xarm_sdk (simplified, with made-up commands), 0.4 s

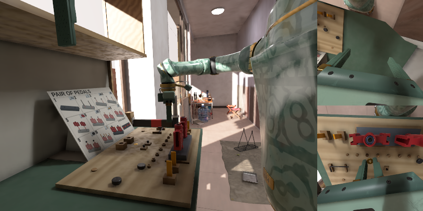R 432 -312 921, 1 0 -100, -22 98 0, 17. L 460 268 1141, 0 0 -100, 0 100 0, 110. Base. Camera 299 397 1078, 24 -96 -13, -97 -24 -5
right.set_servo_cartesian([431.7, -312.0, 921.5, -179.9, 0.4, -167.3])
right.set_gripper_position(135)
left.set_servo_cartesian([460.0, 268.3, 1141.1, -179.9, -0.1, -179.9])
left.set_gripper_position(850)
base.move(0.0, 0.0, 0.0)

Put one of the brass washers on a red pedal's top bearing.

right.set_servo_cartesian([384.9, -312.3, 955.4, -179.8, -0.4, -180.7])
right.set_gripper_position(114)
left.set_servo_cartesian([460.0, 268.1, 1141.3, -180.0, 0.0, -180.0])
